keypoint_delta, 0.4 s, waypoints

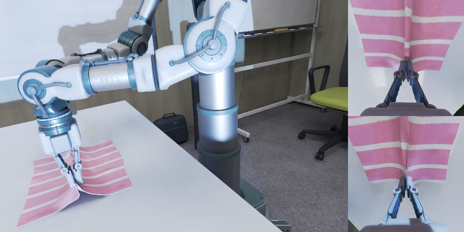R -356 287 620, 0 100 -1, -90 -1 -44, 2. L -255 287 411, 1 100 1, 90 -1 44, 2. Base. Camera 334, -4 36 93, 100 10 0

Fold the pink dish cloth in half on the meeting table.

R500498499494499499502499503 L500498499495500499503500503 B500500500
